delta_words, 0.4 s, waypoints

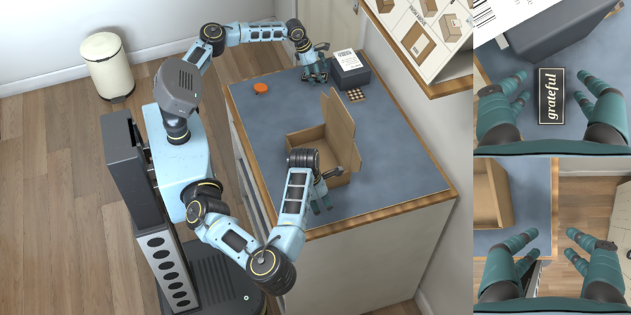R 117 1260 808, 20 98 6, 26 0 -97, 39, tips 18 -27 131, 19 28 131, -19 28 131, -19 -28 131. L 188 1383 1472, 41 91 -10, -23 0 -97, 72, tips 18 44 131, 19 -44 131, -19 -44 131, -19 44 131. Base. Camera 1422, -8 78 62, 100 10 0

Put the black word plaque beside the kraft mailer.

R right 0 open 1t500500500i500500500m500500500 L down 6 open 1t500500500i500500500m500500500r500500500 B500500500
